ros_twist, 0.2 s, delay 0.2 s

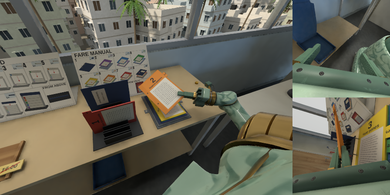R 395 -439 927, 80 60 -5, 25 -41 -87, 5. L 361 246 615, 21 -85 -48, -97 -25 1, 110. Base. Head -37 43. Camera 163 -50 1302, 58 -44 -69, -61 -80 0

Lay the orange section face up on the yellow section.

right_twist: {linear: {x: -0.050, y: 0.007, z: -0.071}, angular: {x: 0.65, y: 0.36, z: -0.61}}
right_gripper: {position: 0.000}
left_twist: {linear: {x: 0.000, y: 0.000, z: 0.000}, angular: {x: 0.00, y: 0.00, z: 0.00}}
left_gripper: {position: 0.110}
cmd_vel: {linear: {x: 0.000, y: 0.000}, angular: {z: 0.00}}
head: {pan: 0.00, tilt: 0.00}
